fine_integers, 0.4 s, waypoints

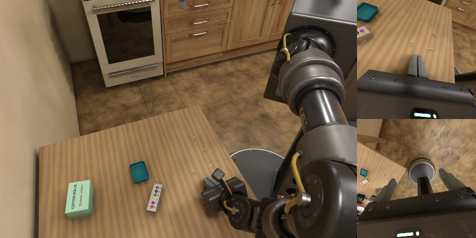R 457 1 361, 0 0 -100, 0 -100 0, 110. L 207 431 17, 62 -53 -59, -65 -76 1, 1. Camera 128 812 691, 29 -63 -73, -91 -41 -1
45707,92,36082,31407,0,-5,11000,20741,43070,1655,23914,-8682,12156,138

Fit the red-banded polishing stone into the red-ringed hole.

45704,21,36098,31413,-6,-7,11000,23783,45758,5504,27360,-7513,6778,46
